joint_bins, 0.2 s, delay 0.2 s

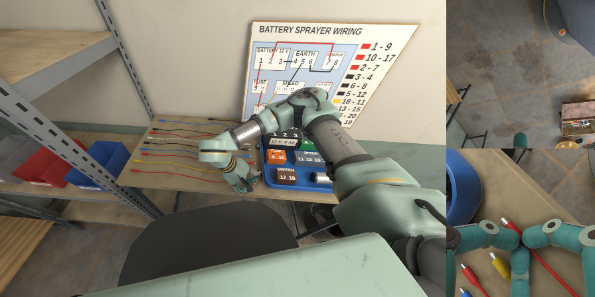R joints 86 17 -109 119 -139 131 155, 342 -154 6, -8 -53 -85, 12 84 -53, 6, tips 0 -10 131, 10 5 133, -10 5 133. L joints 166 79 -116 129 -121 165 -107, 220 384 325, 0 0 -100, 0 -100 0, 142, tips 0 82 147, 71 -41 147, -71 -41 147. Torso joints 350. Base. Head -10 50. Camera 100 -11 530, 63 -11 -77, -17 -99 0

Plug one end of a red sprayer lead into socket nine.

135 129 133 132 134 132 126 0 128 130 127 128 128 129 128 128 128 128 128 128 128 128 128 128 255 128 128 128 128 128 128 128 128 128 128 128 128 128 128 128
